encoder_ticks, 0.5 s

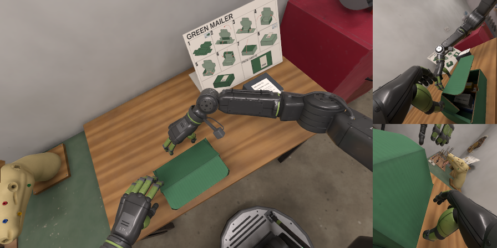R joints 67 17 -71 63 98 -54 -49, 564 33 81, 3 17 -98, 16 97 17, 80, tips 15 -1 124, 23 94 126, 6 94 126, -10 41 66, -22 39 60. L joints 118 75 -138 122 -2 10 83, 440 181 199, 31 -45 -84, -49 69 -54, 56, tips 15 -11 125, 21 -81 125, 4 -82 125, -13 -83 121, -28 -85 109. Torso joints 424. Base. Camera 291 74 729, 46 -15 -88, -58 -80 -17
2807,2238,1237,2768,3168,1430,1492,80,15,-1,124,23,94,126,6,94,126,-10,41,66,-22,39,60,3396,2904,477,3433,2029,2160,2994,56,15,-11,125,21,-81,125,4,-82,125,-13,-83,121,-28,-85,109,424,0,0,2048

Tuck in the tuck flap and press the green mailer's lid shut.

2787,2243,1216,2771,3175,1462,1477,80,16,-1,124,23,94,126,6,94,126,-10,41,66,-22,39,59,3357,2819,605,3553,2047,1956,3076,56,15,-11,125,21,-82,125,4,-82,125,-13,-83,122,-28,-85,109,424,0,0,2048
